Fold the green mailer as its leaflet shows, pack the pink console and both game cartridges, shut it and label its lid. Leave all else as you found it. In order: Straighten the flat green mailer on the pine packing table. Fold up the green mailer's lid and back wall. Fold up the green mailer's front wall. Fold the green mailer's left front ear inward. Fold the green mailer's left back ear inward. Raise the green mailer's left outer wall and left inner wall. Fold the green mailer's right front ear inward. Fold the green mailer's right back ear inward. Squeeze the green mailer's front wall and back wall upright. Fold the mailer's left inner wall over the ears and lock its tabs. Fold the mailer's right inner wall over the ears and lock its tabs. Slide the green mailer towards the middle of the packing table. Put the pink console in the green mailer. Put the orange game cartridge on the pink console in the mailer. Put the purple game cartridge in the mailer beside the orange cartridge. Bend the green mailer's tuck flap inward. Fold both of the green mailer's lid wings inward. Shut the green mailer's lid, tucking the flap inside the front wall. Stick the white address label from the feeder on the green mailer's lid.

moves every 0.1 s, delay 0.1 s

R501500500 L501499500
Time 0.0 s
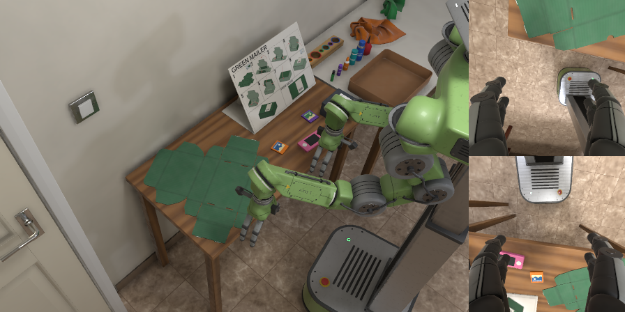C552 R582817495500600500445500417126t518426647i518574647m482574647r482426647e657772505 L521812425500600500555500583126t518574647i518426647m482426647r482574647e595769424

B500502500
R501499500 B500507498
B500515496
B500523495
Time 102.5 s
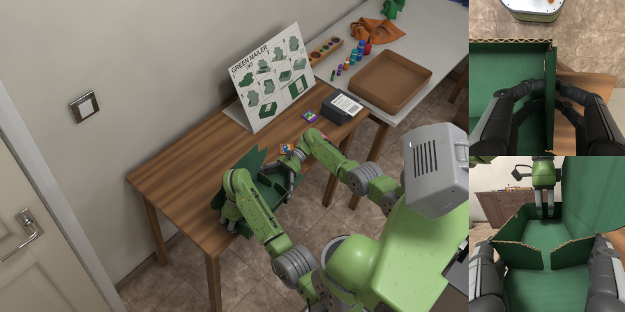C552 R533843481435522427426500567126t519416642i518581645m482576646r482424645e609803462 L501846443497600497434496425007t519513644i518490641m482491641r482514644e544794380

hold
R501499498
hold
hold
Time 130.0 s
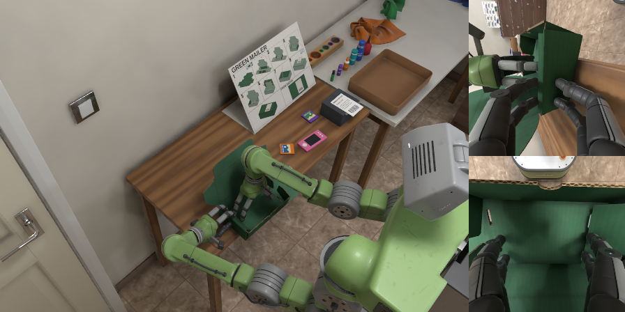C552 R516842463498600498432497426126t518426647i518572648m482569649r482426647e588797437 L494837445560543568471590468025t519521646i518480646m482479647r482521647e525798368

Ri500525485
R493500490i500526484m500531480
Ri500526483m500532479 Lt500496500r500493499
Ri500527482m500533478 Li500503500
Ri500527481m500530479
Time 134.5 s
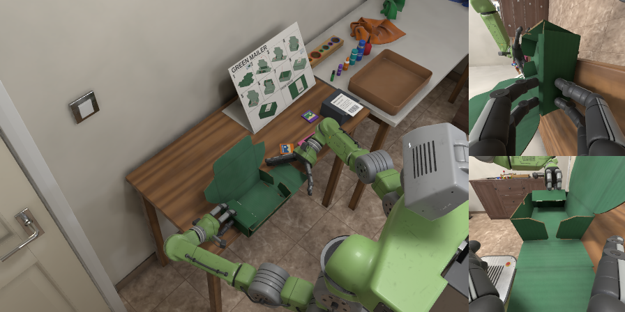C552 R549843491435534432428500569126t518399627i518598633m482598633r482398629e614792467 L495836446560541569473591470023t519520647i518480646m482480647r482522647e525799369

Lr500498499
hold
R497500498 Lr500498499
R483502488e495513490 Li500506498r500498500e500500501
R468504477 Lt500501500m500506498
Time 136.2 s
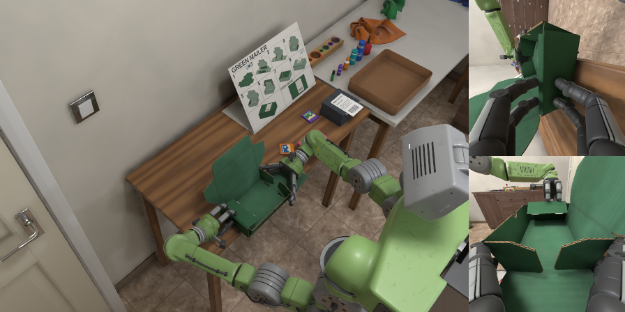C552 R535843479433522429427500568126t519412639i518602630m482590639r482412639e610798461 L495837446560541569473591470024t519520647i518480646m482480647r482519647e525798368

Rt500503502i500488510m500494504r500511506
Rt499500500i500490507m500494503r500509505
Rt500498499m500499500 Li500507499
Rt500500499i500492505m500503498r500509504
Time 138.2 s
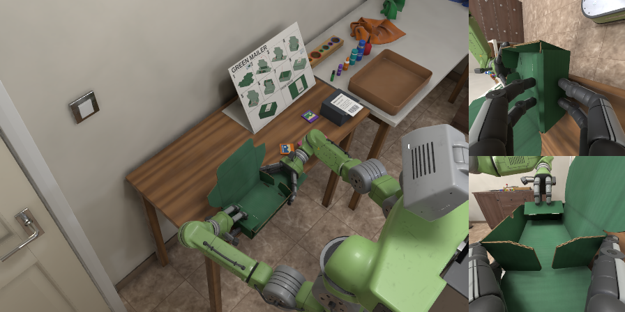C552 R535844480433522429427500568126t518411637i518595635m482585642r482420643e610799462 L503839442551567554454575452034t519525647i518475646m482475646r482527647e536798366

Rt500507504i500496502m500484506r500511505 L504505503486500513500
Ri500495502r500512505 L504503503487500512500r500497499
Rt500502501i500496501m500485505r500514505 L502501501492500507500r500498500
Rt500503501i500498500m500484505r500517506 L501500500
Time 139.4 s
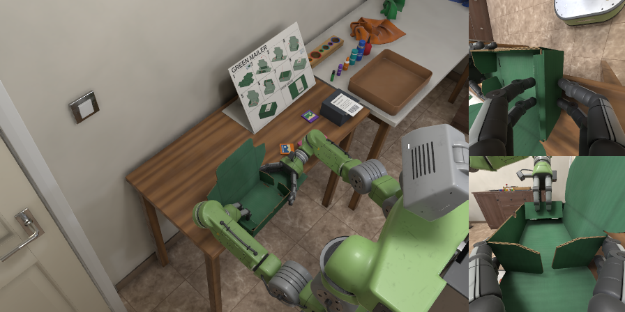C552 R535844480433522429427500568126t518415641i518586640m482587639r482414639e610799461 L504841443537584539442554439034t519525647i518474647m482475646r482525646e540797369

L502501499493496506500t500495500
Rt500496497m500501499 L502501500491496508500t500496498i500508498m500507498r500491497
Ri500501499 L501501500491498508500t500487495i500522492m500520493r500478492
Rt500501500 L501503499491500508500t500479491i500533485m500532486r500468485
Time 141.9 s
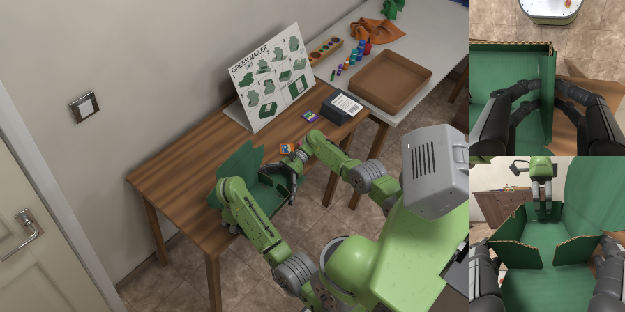C552 R535843480433523429427500568126t518412639i518585640m482584641r482416641e610799461 L504842442509599511435514425016t519517645i518485642m482486642r482518645e544794375

Ri500495504m500494504r500507504
Rm500495503
Ri500495504r500503502
Ri500494504r500504503
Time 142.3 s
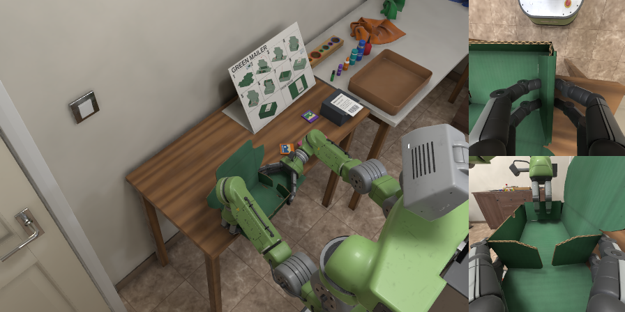C552 R535843480433522429427500569126t518412639i518585642m482578645r482421644e610799461 L504842442509599511435514425016t519517645i518486642m482486642r482518645e544794375

Ri500492504r500505503
Ri500490504r500507504
Ri500493503r500510504
Rr500512505 Li500523490m500523490r500471485
Ri500492503r500510504 Lt500485494i500517494m500517494r500478490
L501499500501500499500t500495498i500506498m500506498r500492497
L501498500504499497500t500501500i500499500m500499500r500501500
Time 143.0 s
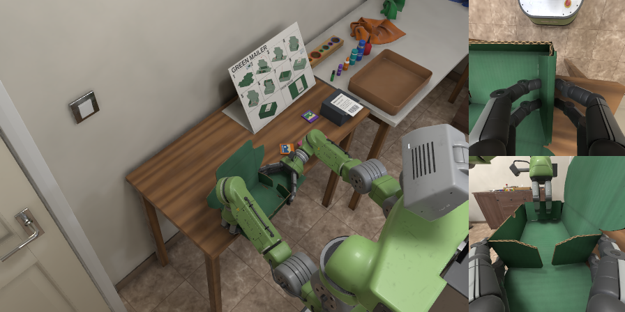C552 R535843480433523429427500568126t518412639i518584642m482578645r482421645e610799462 L504842442509599511435514425016t519518645i518486642m482486642r482518645e544794375

L501498500505499496500
L502497501505499496500t500499499
L501497500503499497500
Ri500500501m500499501r500501500 L501498500
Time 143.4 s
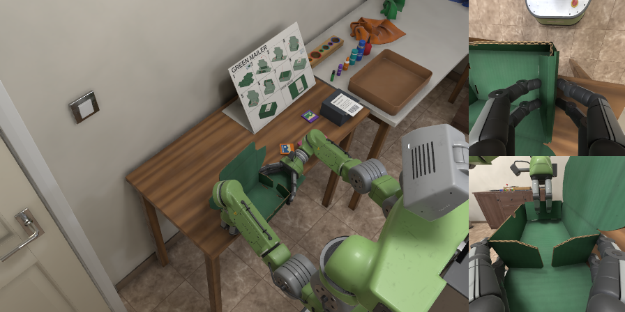C552 R535843480434523429427500568126t518412639i518581643m482578645r482422645e610799462 L504842442514598517437522425022t519522646i518484643m482484642r482522646e544795373

Ri500498502m500498501 Lt500496499r500496499
Rm500497501r500500499
Ri500498501m500496501 Lt500495499r500495499
Rt500503503i500498502m500495502r500504502 Lm500502500
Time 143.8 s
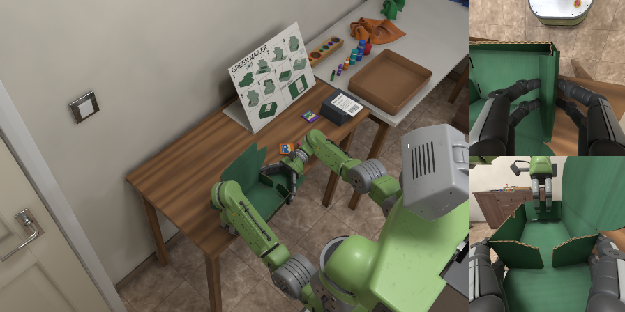C552 R535843480433523429427500568126t518412639i518582643m482578645r482422644e610799462 L504842442515597518438523425022t519522646i518484643m482484642r482522646e544795373

Rt500505504m500495502r500507503 Lt500494498r500494498
Ri500498501m500495502r500509504 Li500502499
Rt500509504i500499500m500494502r500508504 Lr500494498
Ri500504497m500494503 Lt500495498m500503499
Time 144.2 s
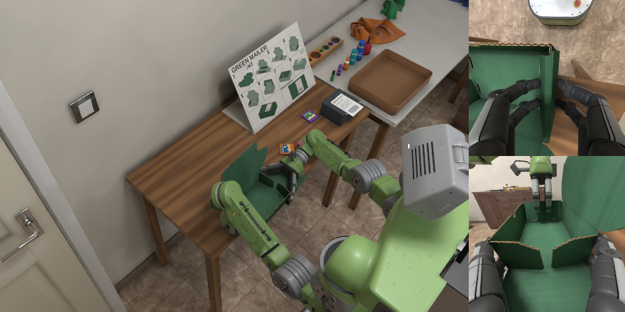C552 R535843480433523429427500568126t518415641i518583644m482577645r482423645e610799461 L504842442515597518438523425020t519520645i518484643m482484643r482521645e544795373

Rt501504501i500505496 L501499500t500495498i500502500
Ri500503497m500493503
Lr500495499
Ri500496503m500498501r500501500
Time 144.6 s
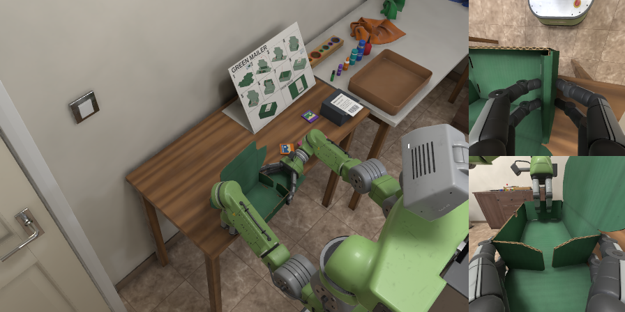C552 R535843480434523429427500568126t519420643i518586641m482577645r482424646e610799462 L504842442515597518438523425019t519520645i518484643m482484643r482520645e544795373

Rt500501500m500497500 Li500502499m500503498
Rt500502501m500496501r500501500 Lt500495499r500495499
Ri500496502r500503500 Lr500495499
Ri500493503m500494502r500504501
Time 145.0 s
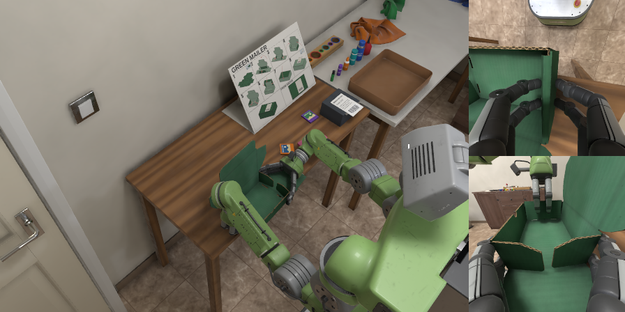C552 R535844480433523429427500568126t519420643i518584642m482577645r482422645e610799462 L504842442515597518438523425018t519519645i518485642m482485642r482519645e544795373

Ri500493503m500494503r500505502
hold
hold
hold
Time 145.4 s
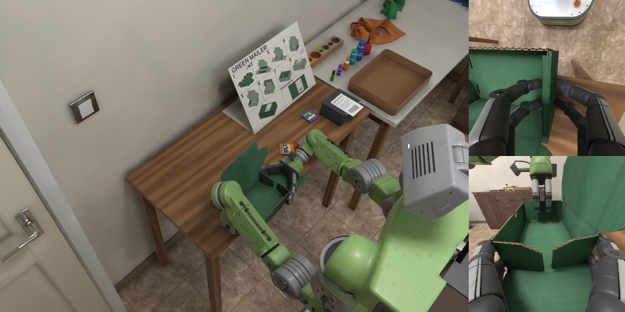C552 R535843480433522429427500568126t519420643i518581643m482577645r482424645e610799462 L504842442515597518438523425017t519519645i518485642m482485642r482519645e544795373

L500500499500500501500t500500501i500494504m500494504r500499501
L499501498499500501500t500493498i500506500m500505500r500488496
L499501497498500502500t500484494i500519493m500519494r500476490
Ri500502499m500499500r500500501 L499502497497500503500t500479490i500531484m500530485r500469484
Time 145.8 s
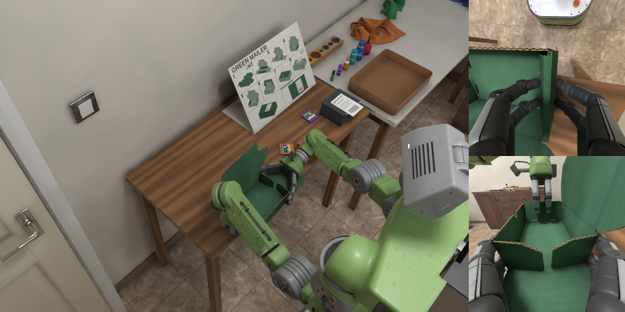C552 R535843480433523429427500569126t519421643i518580644m482576646r482424645e610799461 L504842442515597517438522425020t519519646i518482645m482483644r482518646e544795373

Ri500504499r500503503 L500503498497500503500i500524487m500524488r500474487
Rr500504503 L500503499497500503500t500483493i500523488m500523488r500473487
Ri500501500m500498502r500506503 L500503498497500503500
Rt500502501i500498501m500496503 L500504498r500474487
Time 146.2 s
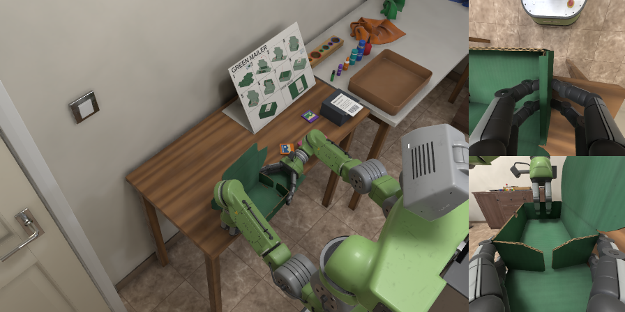C552 R535844480433523429427500568126t519421644i518584642m482578645r482423646e610799461 L503843441510599512437516424004t519511643i518492642m482492642r482511643e544795374

Rm500494504r500501500
L501504499499500500500
L501503499
Ri500498500m500502498 L501501499
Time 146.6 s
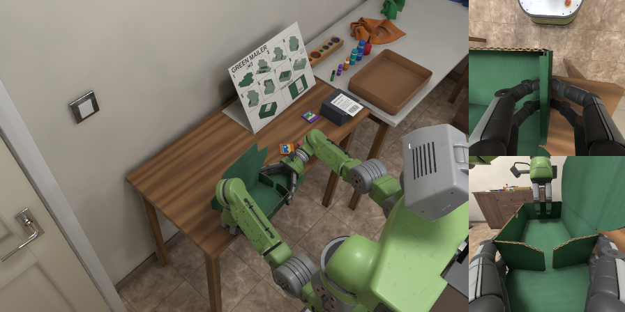C552 R535843480433523429427500568126t519422644i518583643m482579646r482423646e610799462 L503843441508599510437513424003t519511644i518491642m482491642r482511644e544795374

Ri500500499m500505496r500500499 L501499499
Rr500499499 L501498499
Ri500499500m500501499 L501498499
Rm500496502r500501500
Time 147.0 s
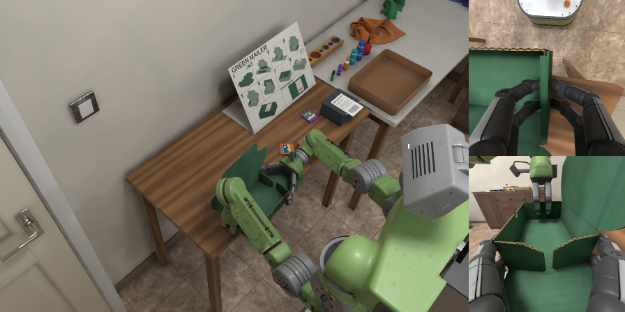C552 R535844480433523429427500568126t519422644i518583642m482581643r482423645e610799461 L503843441509599510437513424003t519511644i518491642m482491642r482511644e544794374

Ri500498501m500494503 Li500524486m500524486
Ri500498502
R501499500m500498501e499494503 Le499495500
R508499507t500501500i500499500m500501500
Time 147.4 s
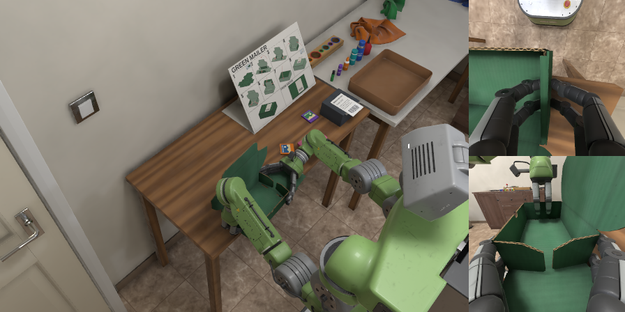C552 R535843480433522429427500568126t519422644i518582643m482578645r482424645e610799462 L503843441509599510437513424003t519511644i518491642m482492642r482511644e544794374

R515498515t500499500i500500499m500502499r500499500 L500500499
R519498519t500497498i500503497m500504497r500496498
R517497518t500491495i500508495m500508494r500490494
R511498511t499493496i500505497m500507495
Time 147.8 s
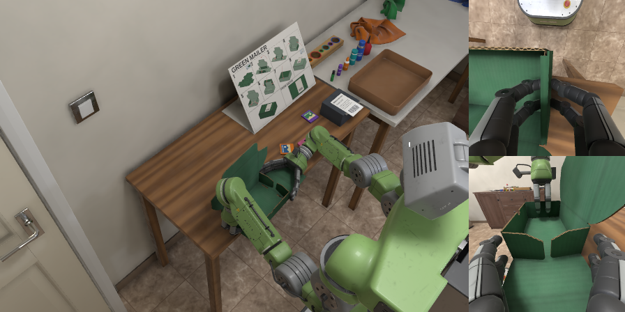C552 R540843485433522429427500568126t519421644i518582642m482580644r482423645e611796466 L503843441509599510437513424003t519511644i518491642m482491642r482511644e544793374

Rr500494496
hold
Ri500499500
Rm500499500
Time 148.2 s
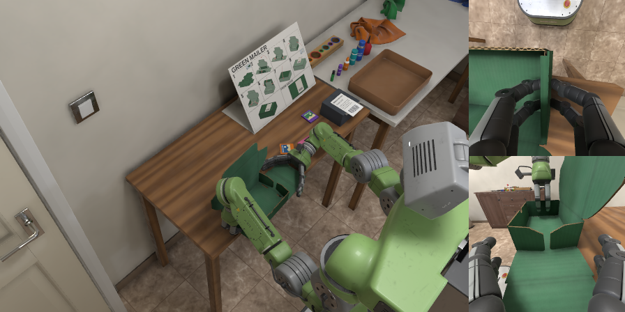C552 R543843489433522429427500568126t518414640i518587639m482586639r482414640e611795469 L503843441509599510437513424003t519511644i518491642m482491642r482511644e544793374

hold
Lr500475487
hold
R502498498t500504502i500497502m500499501r500503502
R508493493501498499500t500510506i500492506m500493505r500509506e504502492
R514487487503496498500t500513507i500488507m500490507r500512507
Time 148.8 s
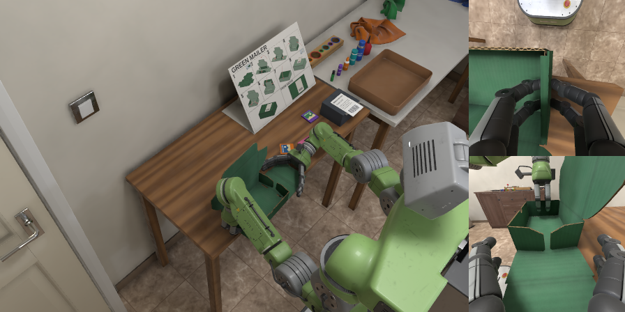C552 R543843488433523429427500568126t518415640i518585640m482585639r482415640e611795469 L503843441509599510437513424003t519511644i518491642m482491642r482511644e544793374

R515482485504496497500i500487505m500489506r500513505e508500482 L501499499
R513479486503496497500t500508502i500485503m500487504r500513503e507499482 Le499501501
R507476487503497497500t500505500m500487502r500511501
R501474488503499498500t500504500i500489500m500489501r500512500 Lm500525485
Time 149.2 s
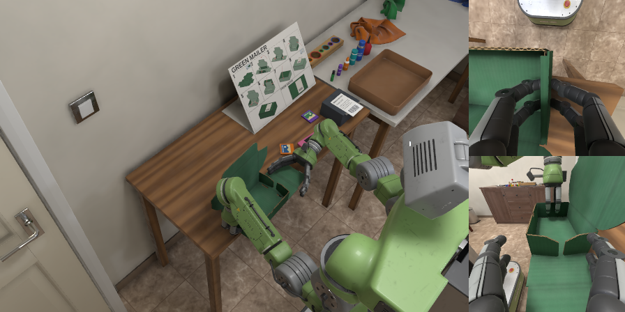C552 R549836483438529427424500565126t518428647i518570647m482573646r482429647e615795461 L504843441509599510437513424003t519511644i518491642m482492642r482511644e544793374

R495476487503500498500t500503500i500489500m500489500r500511500e502496485
R492480485502499498500t500506500i500489500m500490500r500511500
R487486482502499498500t500510500i500489500m500490500r500511500
R483491480t500510500i500490500m500490500r500511500
